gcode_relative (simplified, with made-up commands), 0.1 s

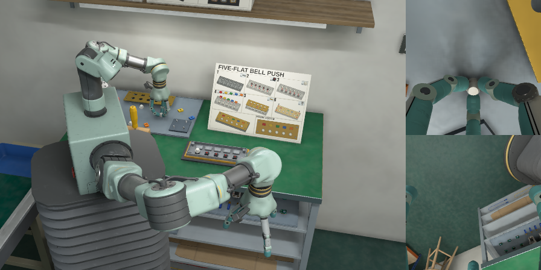R 383 -437 276, 0 0 -100, 0 100 0, 142, tips 0 -82 147, 71 41 147, -71 41 147. L 338 566 24, 0 0 -100, 49 87 -1, 14, tips 0 15 146, 13 -7 146, -13 -8 146. Base. Camera -16 -1226 1254, 24 76 -60, 95 -30 0

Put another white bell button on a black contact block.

T2 G91 G1 X0.0 Y0.0 Z2.9 A0.0 B0.0 C0.0 S0.0
